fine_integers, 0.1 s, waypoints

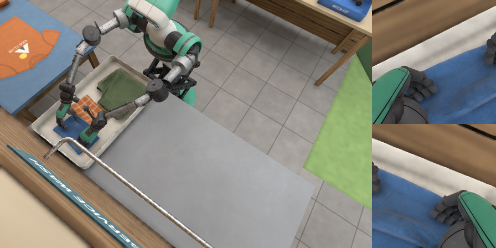R 765 -91 24, 8 32 -94, 100 3 9, 52, tips 15 14 124, 21 81 126, 4 80 126, -13 84 122, -28 83 110. L 756 45 24, 7 -32 -95, -100 -2 -6, 56, tips 15 -12 125, 21 -83 125, 4 -83 125, -12 -83 122, -28 -85 109. Base. Camera 749 725 1234, -34 -23 -91, -66 75 6
76536,-9092,2363,-20375,-21253,-4338,5190,1528,1364,12420,2100,8066,12551,383,8042,12554,-1286,8438,12175,-2787,8308,10954,75633,4489,2410,20853,-20634,4048,5592,1511,-1181,12455,2084,-8278,12525,403,-8270,12530,-1205,-8321,12164,-2797,-8540,10926,0,0,0

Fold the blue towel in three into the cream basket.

76797,-9029,1956,-20357,-21237,-4314,6239,1534,576,12419,2099,8283,12550,384,8388,12554,-1299,8846,12180,-2783,8642,10955,75769,4510,2028,20792,-20512,3843,6501,1515,-486,12355,2082,-8494,12523,404,-8514,12530,-1302,-9060,12166,-2696,-8726,10926,27,25,1
